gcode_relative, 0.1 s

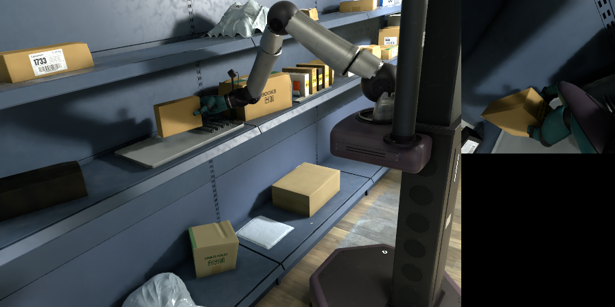R 687 213 892, 15 96 -24, 99 -16 -1, 36, tips 14 22 124, 24 72 125, 6 73 125, -10 42 56, -22 42 51. Base. Camera -344 1052 1258, 66 -65 -39, -73 -68 -10

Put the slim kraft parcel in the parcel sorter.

G91 G1 X-15.5 Y-16.6 Z1.7 A-0.3 B0.1 C-1.0 S20.9
